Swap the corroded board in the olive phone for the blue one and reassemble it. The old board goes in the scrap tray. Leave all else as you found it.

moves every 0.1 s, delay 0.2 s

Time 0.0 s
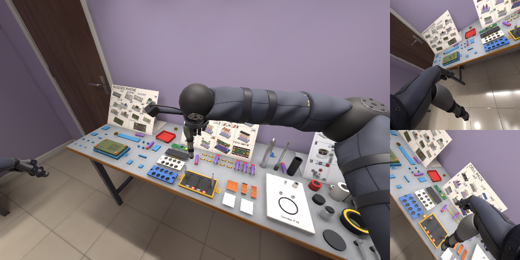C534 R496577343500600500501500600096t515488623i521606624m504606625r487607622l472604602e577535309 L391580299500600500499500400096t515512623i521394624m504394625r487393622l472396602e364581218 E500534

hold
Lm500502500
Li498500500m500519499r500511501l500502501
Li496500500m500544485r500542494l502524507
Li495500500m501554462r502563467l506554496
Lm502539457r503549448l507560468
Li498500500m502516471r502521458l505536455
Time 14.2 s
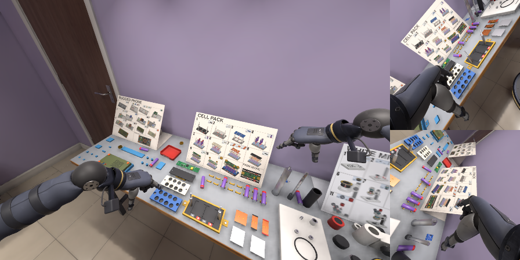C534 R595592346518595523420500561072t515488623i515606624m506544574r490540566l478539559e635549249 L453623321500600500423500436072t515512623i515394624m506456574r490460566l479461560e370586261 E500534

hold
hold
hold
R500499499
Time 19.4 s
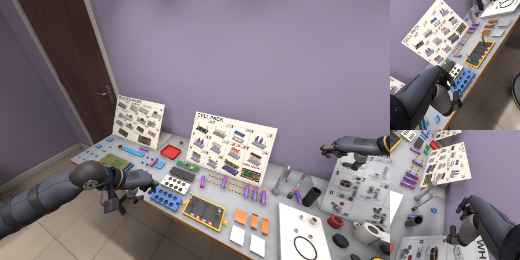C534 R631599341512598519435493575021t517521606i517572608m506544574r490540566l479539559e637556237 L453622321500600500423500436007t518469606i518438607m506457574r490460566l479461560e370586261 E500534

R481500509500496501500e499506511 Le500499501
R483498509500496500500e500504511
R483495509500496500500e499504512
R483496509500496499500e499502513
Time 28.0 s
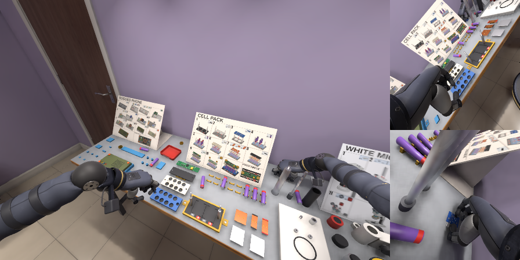C534 R616657367508599512415500553013t517526606i518565607m506544568r490541561l479540555e619581280 L454623321500600500423500436007t518469606i518438607m506457574r490460566l479461560e370586261 E500534

R501500499t500503499i501494499m500501498r500501498l500500499
R501497499
R500493500
R500490500t500505498i501494499m500500498r500501499l500500499
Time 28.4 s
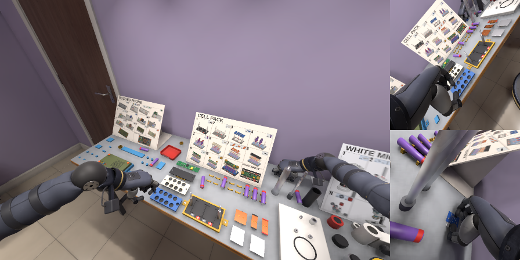C534 R616657367508599512415500553013t517526607i518564607m506544566r490542559l478541554e618581280 L453623321500600500423500436007t518469606i518438607m506457574r490460566l479461560e370586261 E500534

R500485500t501505498i501495499r499501498l500501498
R500482500t501505499e506487496
R500487500t500500502i499503502m500499510r500498509l501498507
Rt500500501i499505502
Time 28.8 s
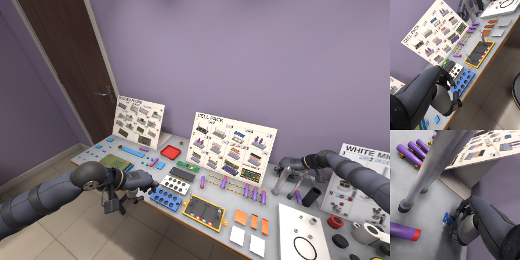C534 R616653367508599512415501553004t517531605i519557606m506545564r490543557l478541552e620579279 L453623321500600500423500436007t518469606i518438607m506457574r490460566l479461560e370586261 E500534

Rt500500501
Rt499499500i499503500
R499502502499499501500t499491501i498510500
R498504504t498486502i498514500
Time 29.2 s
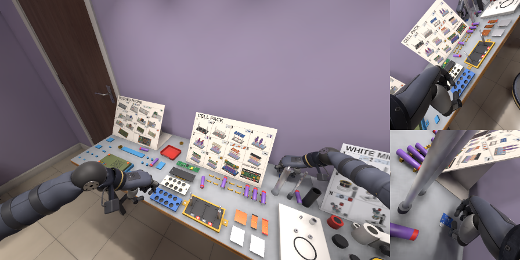C534 R616650367508599512415501553004t518533606i518560608m506543574r490541566l479539559e621576278 L453623321500600500423500436007t518469606i518438607m506457574r490460566l479461560e370586261 E500534

R497505505498498502500t499488501
R498506505498498502500t499494499
R498504504
hold
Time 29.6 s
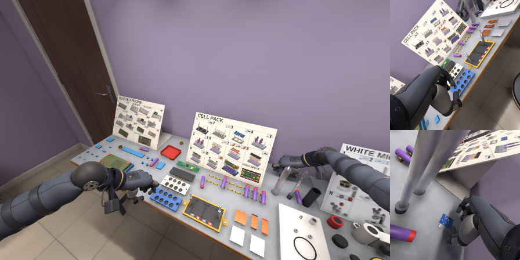C534 R615651368505599510414500551024t516519607i516574608m506544574r490541566l479539559e618578282 L453623321500600500423500436007t518469606i518438607m506457574r490460566l479461560e370586261 E500534

hold
hold
hold
hold
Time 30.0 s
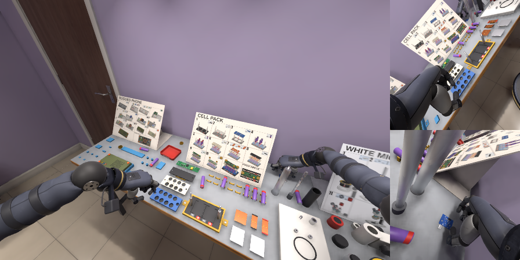C534 R615652369505599509414500550025t516519606i516575608m506544574r490541566l479539559e616579284 L453623321500600500423500436007t518469606i518438607m506457574r490460566l479461560e370586261 E500534

R500504500
R500509500
R500512500
R500510500
R500507500
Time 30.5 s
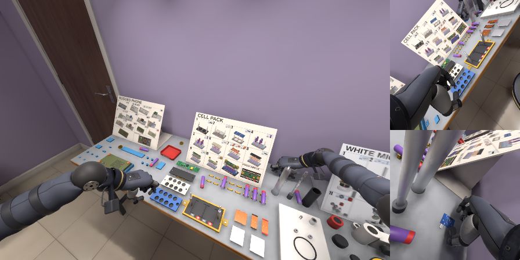C534 R615655369505599509414500550025t516519606i516575608m506544574r490541566l479539559e615580285 L453623321500600500423500436007t518469606i518438607m506457574r490460566l479461560e370586261 E500534

R500505500
R499503500
hold
R500502499499499500500
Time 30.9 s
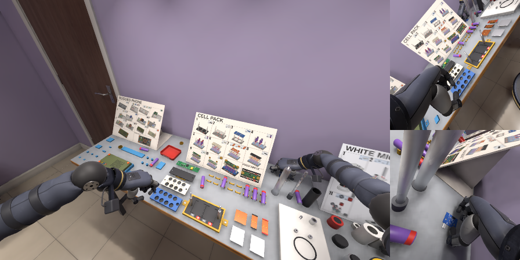C534 R615657369505599509414499550025t516519606i516574607m506544574r490541566l479539559e613582286 L453623321500600500423500436007t518469606i518438607m506457574r490460566l479461560e370586261 E500534

Rt501505500i501495501
Rt501511500i501489501
Ri501489501
Rt501507500i500495500
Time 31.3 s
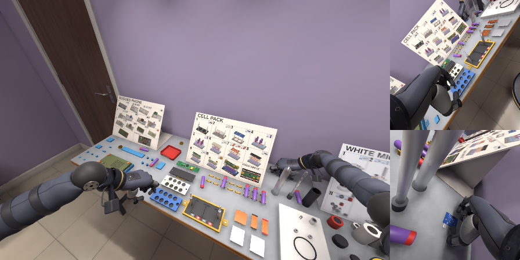C534 R615657369504600509413499550021t516521606i517572607m506544574r490541566l479539559e613582286 L453623321500600500423500436007t518469606i518438607m506457574r490460566l479461560e370586261 E500534

Rt500499500i500499500
Rt500497499i501497499m500500499r500500498l500500499
R501502500t500498499i501496499m500500497r500500497l500500497
Rt500500499i501495499r500500497
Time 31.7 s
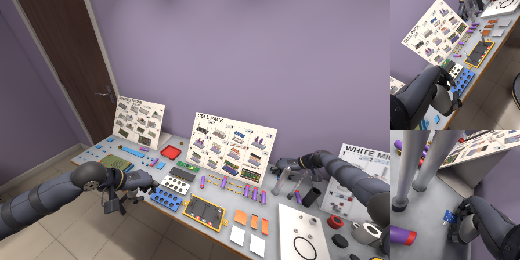C534 R615657369504600509413499550013t517527607i517566607m506544574r490541566l479539559e613582286 L453623321500600500423500436007t518469606i518438607m506457574r490460566l479461560e370586261 E500534

Rt500503499m500500497r500500497l501501497
Rm500500497r500500497
Rm500500497r500500497l501501498
R500502499m500500497r500500497l500500498
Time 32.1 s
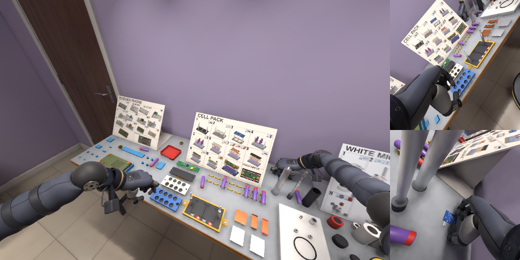C534 R615657369504600509413499550013t517525606i518564607m506544570r490541562l479540556e613582286 L453623321500600500423500436007t518469606i518438607m506457574r490460566l479461560e370586261 E500534

R498502497499498501500m500500497l500500498
R495502495498496501500
R494502495498496501500m500501498r500501498l500501499
R494501495498495501500
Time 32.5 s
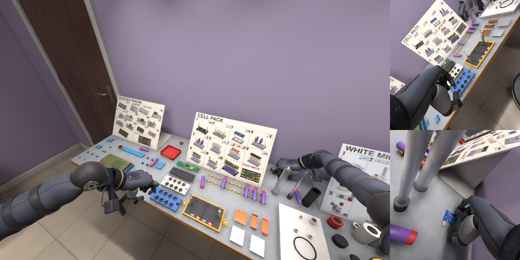C534 R614657369503600508412499548013t517526607i518564607m506544566r490541559l479540553e613582286 L453623321500600500423500436007t518469606i518438607m506457574r490460566l479461560e370586261 E500534

R493501495498495501500
R493501495498495501500
R494502494498496501500
R495502495498496501500
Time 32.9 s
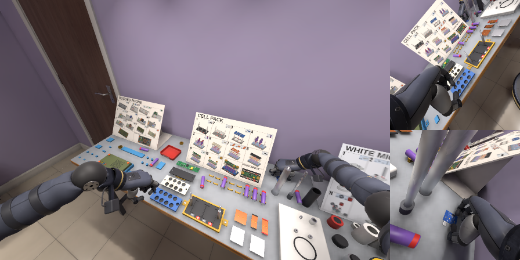C534 R612657367502600506410499543013t517526607i518564607m506545565r490541558l479541552e612582287 L453623321500600500423500436007t518469606i518438607m506457574r490460566l479461560e370586261 E500534

R497501497
hold
R499502499499500500500t500503499i500495499r499501500
hold
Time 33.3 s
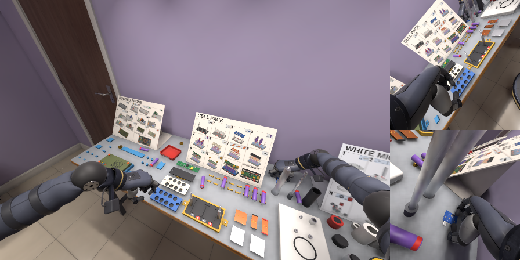C534 R609657365500600504408499538012t517526606i518563607m506545565r490541558l479541552e612583287 L453623321500600500423500436007t518469606i518438607m506457574r490460566l479461560e370586261 E500534

Rt500502499i500497500
Rt500500499i500499500r501500500
Rt500498499i500501500r501499500
Rt500497500i500503500
Rt500496500i500504500
R500501500t499494500i499508501m500500501r500500501l500500501
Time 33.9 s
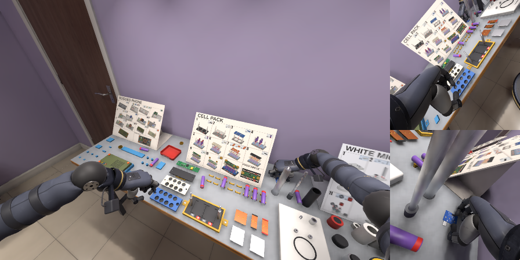C534 R609657365500600503408499538012t517526606i518563607m506545565r490542558l478541552e612583287 L453623321500600500423500436007t518469606i518438607m506457574r490460566l479461560e370586261 E500534

Ri499509501m500499505r499500503l500498503
Rt500496500i499509501m500499507r500500504
Rt500499500i498507502r500500504l501499503
Ri498505502m500500504r500501503l501499503
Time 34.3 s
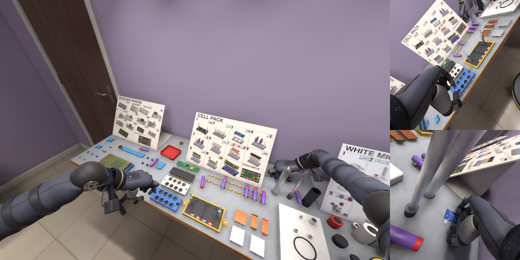C534 R609657365500600503408499538021t516520606i518569606m506544567r490541559l478540554e612583287 L453623321500600500423500436007t518469606i518438607m506457574r490460566l479461560e370586261 E500534

Rt500502500r500500502
Ri499503502m500500502r500500502l500500502
hold
R500501500i499502502r500499501l500500501
R500498500r500499501l500500501
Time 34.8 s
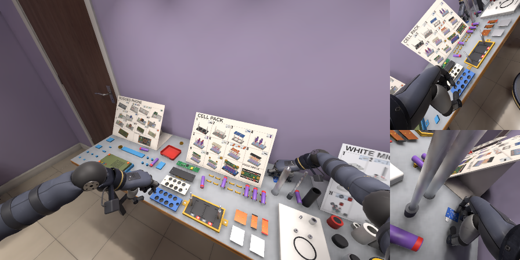C534 R609657365500600503408498538023t516521606i516574607m506543574r490541564l479539558e612583288 L453623321500600500423500436007t518469606i518438607m506457574r490460566l479461560e370586261 E500534

R500497501500500500500i499501502
R501497503
R502497504501501500500i500498499
R502497505501502500500i500497499
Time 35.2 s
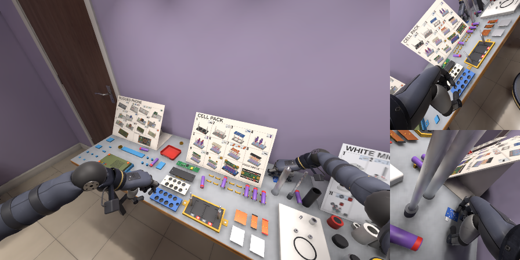C534 R609656365500600503408498538023t516521606i516576609m506544574r490540565l479539559e612582287 L453623321500600500423500436007t518469606i518438607m506457574r490460566l479461560e370586261 E500534

R502498504
hold
hold
hold
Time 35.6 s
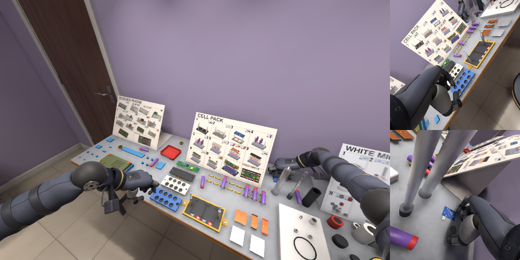C534 R610656367500600504408498540022t516521606i516573608m506544574r490540565l479539559e611582288 L453623321500600500423500436007t518469606i518438607m506457574r490460566l479461560e370586261 E500534

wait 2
R497500501501498501500
R493500502501495501500
R491500502500494500500
R491500503500495500500
R495502501500497500500
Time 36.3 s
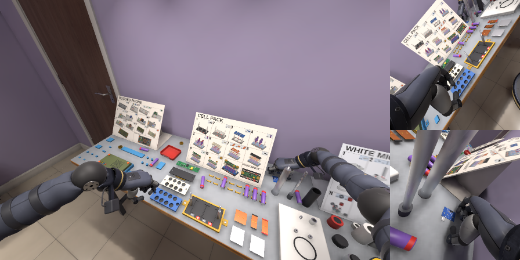C534 R609656367499600505407497537022t516521606i516573608m506544574r490540565l479539559e609582290 L453623321500600500423500436007t518469606i518438607m506457574r490460566l479461560e370586261 E500534

R498504500
R501505500
R501505500
R499504500
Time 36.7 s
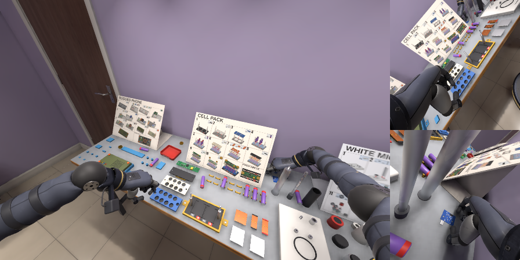C534 R607656368499600505405497532022t516521606i516573608m506544574r490540565l479539559e607583292 L453623321500600500423500436007t518469606i518438607m506457574r490460566l479461560e370586261 E500534

hold
R500503500500499500500
Rt501504500i501496500
Rt501510500i501488500
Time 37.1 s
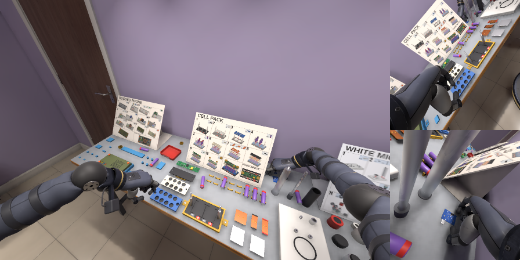C534 R607657368498600505405497533022t516521606i517572608m506544574r490540565l479539559e605584293 L453623321500600500423500436007t518469606i518438607m506457574r490460566l479461560e370586261 E500534

Rt501511500
Rt501509500i501495500
R500503499t500499500i500499499
Rt500499499i501496498m500500498r500500499l500500499
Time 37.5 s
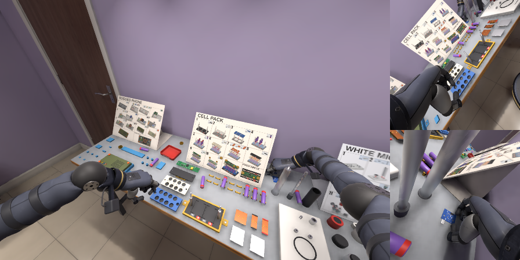C534 R607657368498600505405497532013t517526606i517565608m506544574r490540565l479539559e604584294 L454623321500600500423500436007t518469606i518438607m506457574r490460566l479461560e370586261 E500534

Rt500501498i501494497m500500497r500500497l501500497
Rt501503499m500500497
Rt501505499i501493498m500500497r500500497l501501497
Rm500500497r500500497
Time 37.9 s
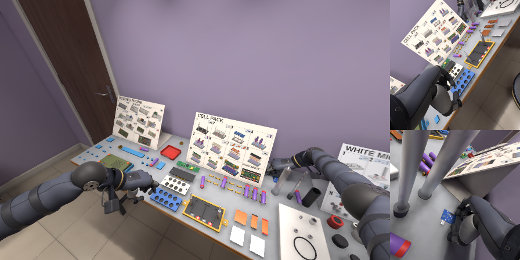C534 R606657368498600505405497532013t517526606i518564607m507544572r490540564l479539558e604584293 L453623321500600500423500436007t518469606i518438607m506457574r490460566l479461560e370586261 E500534

Ri501492497m500500497l500500498
Rm500500497r500500497l500500498
hold
Rm500500497r499501497l500501498
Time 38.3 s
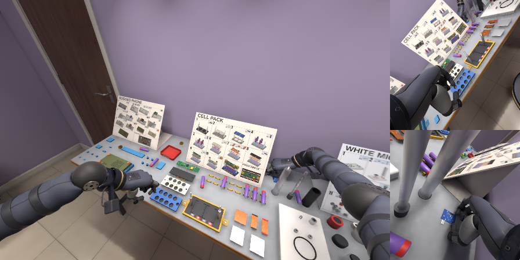C534 R607657368498600505405497532013t517527607i517565608m507544568r491540561l479540555e604584294 L453623321500600500423500436007t518469606i518438607m506457574r490460566l479461560e370586261 E500534

R500500499
R500496499m500500497l500501498
R501493499
R500491500m500501498r500501499l500501499
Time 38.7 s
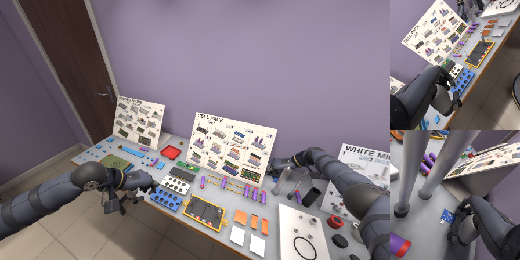C534 R606657368498600505405497532013t517527607i517565608m507544565r490541557l479540552e605584293 L453623321500600500423500436007t518469606i518438607m506457574r490460566l479461560e370586261 E500534

R500490500
R500489500
R500493500t499505497r500502499
hold
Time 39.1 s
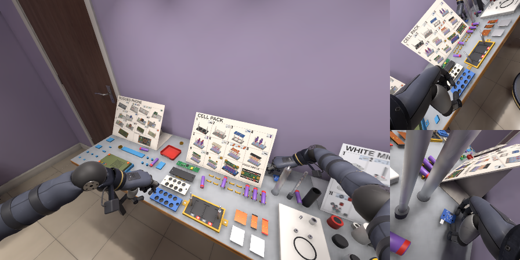C534 R607653368499600505405497532013t518526607i517565608m507545562r490542556l478542551e608582291 L453623321500600500423500436007t518469606i518438607m506457574r490460566l479461560e370586261 E500534

hold
hold
hold
R500494500
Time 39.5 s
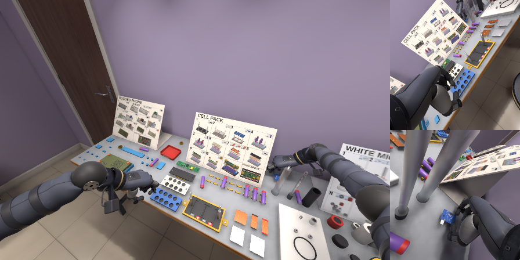C534 R607652368498600505405497532013t517527607i517565608m507545562r490543556l478542551e609581290 L453623321500600500423500436007t518469606i518438607m506457574r490460566l479461560e370586261 E500534

R500487500e507489496
R500475500
R500465500
R500456500
R500451500
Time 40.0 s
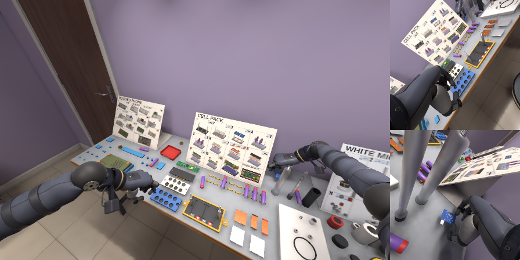C534 R607647368499600505405497532013t517527607i517565608m507545562r490543556l478542551e612577289 L453623321500600500423500436007t518469606i518438607m506457574r490460566l479461560e370586261 E500534

R500449499
R500449499e509475494
R500449500
R499450499
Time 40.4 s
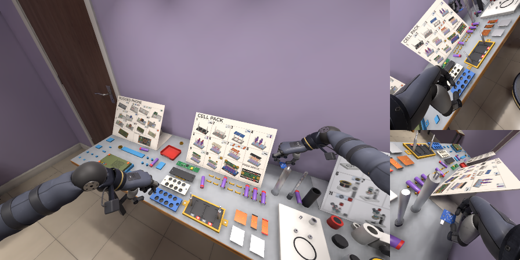C534 R607630368499600505405497532013t517527607i517565608m507545562r490543556l478542551e618569285 L453623321500600500423500436007t518469606i518438607m506457574r490460566l479461560e370586261 E500534

R495454492
R490459482499501500500
R484468470
R479479462
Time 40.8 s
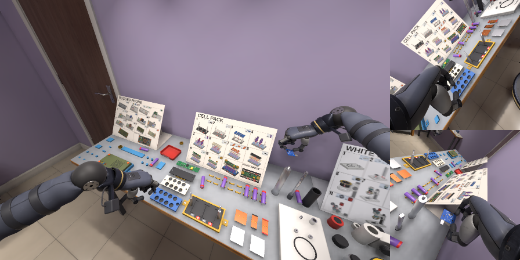C534 R606606366499600505405497532013t517527607i517565608m507545562r490543556l478542551e621560282 L453623321500600500423500436007t518469606i518438607m506457574r490460566l479461560e370586261 E500534

R476489458499501500500e520495459
R475495457e518497461
R473499458e514499465
R470500460499501501500
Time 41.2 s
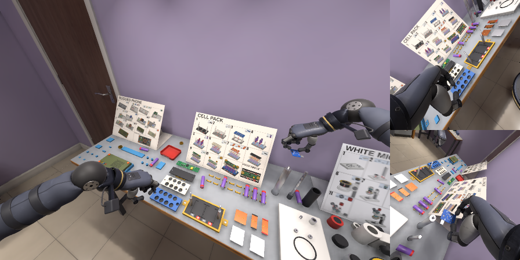C534 R597596352499600505406498533013t517527607i517565608m507545562r490543556l478542551e630556268 L453623321500600500423500436007t518469606i518438607m506457574r490460566l479461560e370586261 E500534

R466500463
R462501467499501500500
R458500473
R454500478498501500500
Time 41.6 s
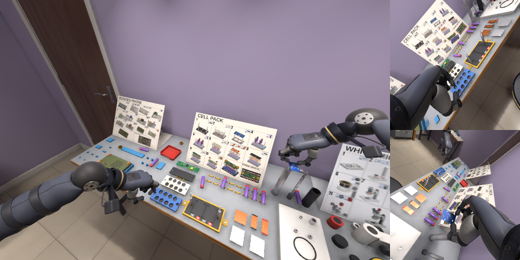C534 R585595335499600504406498535013t517527607i517565608m507545562r490543556l478542551e634557254 L453623321500600500423500436007t518469606i518438607m506457574r490460566l479461560e370586261 E500534

R452500484
R451500489
R450500494499501501500e491496526
R450501496e489493530
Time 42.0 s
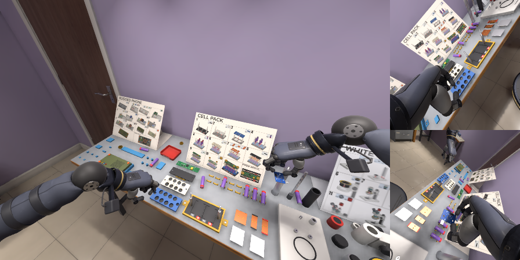C534 R566596325500600502407499536013t517527607i517565608m507545562r490543556l478542551e634557254 L453623321500600500423500436007t518469606i518438607m506457574r490460566l479461560e370586261 E500534

R450504497
R451509497499501500500
R455517497
R460526498500501500500
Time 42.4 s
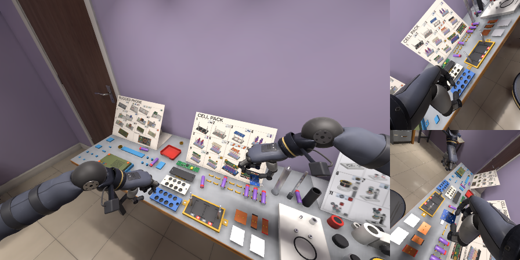C534 R544596323500600501407499537013t517527607i517565608m507545562r490543556l478542551e630554267 L453622321500600500423500436007t518469606i518438607m506457574r490460566l479461560e370586261 E500534

R470534498
R481538498500501500500
R491534499
R496526500
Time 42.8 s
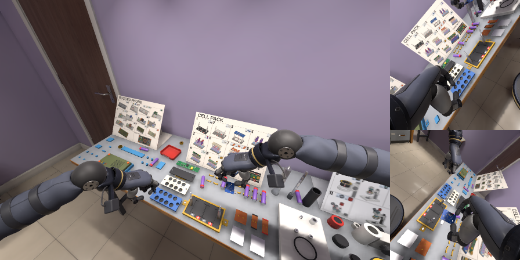C534 R529604322500600500407500538013t517527607i517565608m507545562r490543556l478542551e622556280 L453622321500600500423500436007t518469606i518438607m506457574r490460566l479461560e370586261 E500534

R499514500
R500505500
hold
hold
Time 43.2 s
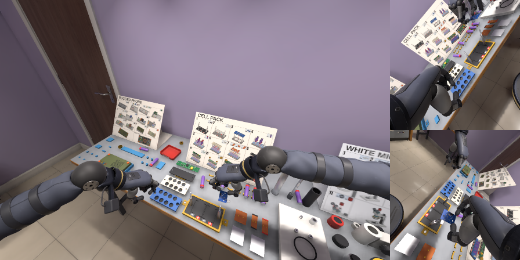C534 R525617322500600500408500539013t517527607i517565608m507545562r490543556l478542551e620561283 L453622321500600500423500436007t518469606i518438607m506457574r490460566l479461560e370586261 E500534

Rt499505496i501493498
hold
hold
B500500502
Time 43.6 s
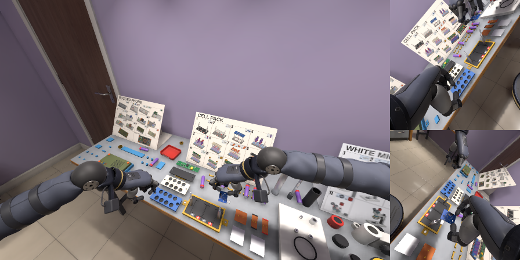C534 R525617322500600500408500539013t517527607i517565608m507545562r490543556l478542551e620562283 L453622321500600500423500436007t518469606i518438607m506457574r490460566l479461560e370586261 E500534

B500500508
B500500517
B500500527
B500500536
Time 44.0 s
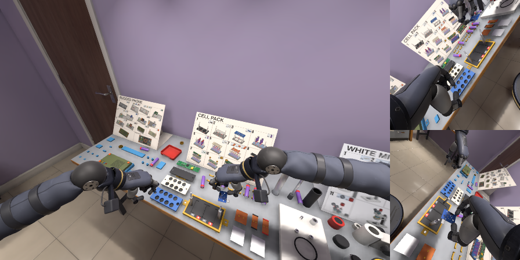C534 R525617322500600500408500539012t516528606i517566610m507545562r490543556l478542551e620561283 L453622321500600500423500436007t518469606i518438607m506457574r490460566l479461560e370586261 E500534

R498500500 B500500544
L499500499 B500500551
B500500558
Rt500503498i502491496 B500500565
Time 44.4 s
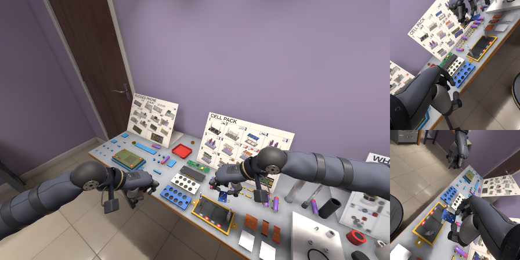C534 R525617322500600500408500539012t516528606i517566610m507545562r490543556l478542551e620562283 L453622321500600500423500436007t518469606i518438607m506457574r490460566l479461560e370586261 E500534

L499500500 B500500570
B500500575
B500500578
B500500581
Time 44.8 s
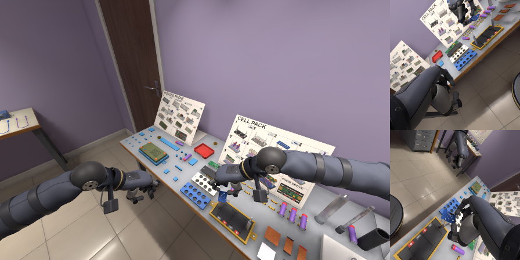C534 R524617322500600500408500539012t517528606i518566610m507545562r490543556l478542551e620562283 L453622321500600500423500436007t518469606i518438607m506457574r490460566l479461560e369586261 E500534

B500500583
B500500584
B500500583
B500500582
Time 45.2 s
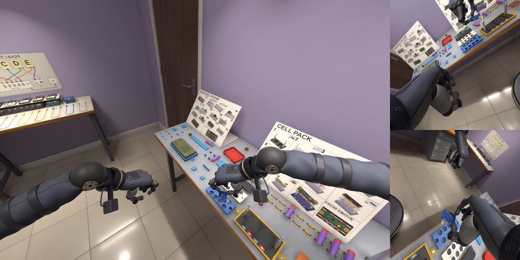C534 R524618322500600500408500539012t517528606i518566610m507545562r490543556l478542551e620562283 L453623321500600500423500436007t518469606i518438607m506457574r490460566l479461560e369586261 E500534

B500500580
B500500576
B500500571
B500500566
